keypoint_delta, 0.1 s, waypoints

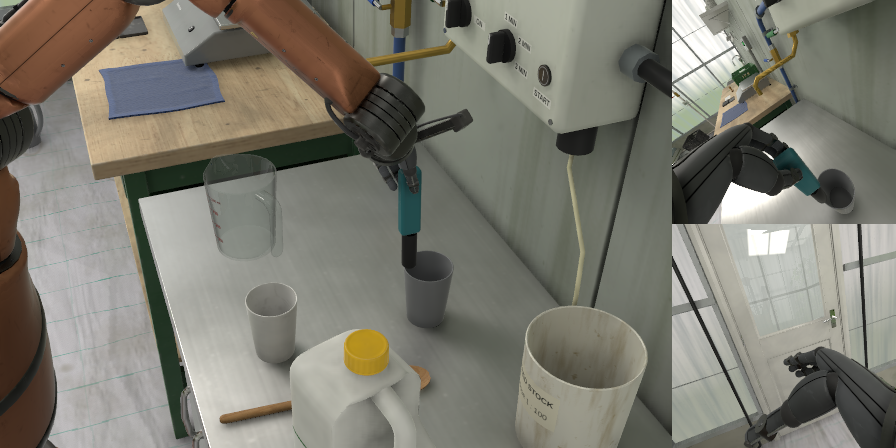R -491 612 280, 87 41 -27, -27 -7 -96, 81, tips 13 -10 103, 18 89 104, 3 90 105, -11 90 102. L 92 617 928, 34 93 11, 30 0 -96, 13, tips 12 -27 104, 17 -53 105, 4 -53 105, -10 -48 102. Camera 1748, -1 60 80, 100 1 0

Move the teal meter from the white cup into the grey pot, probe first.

R500500500 L508501504496499511504499487t502480492i500513495m500508497r500500500
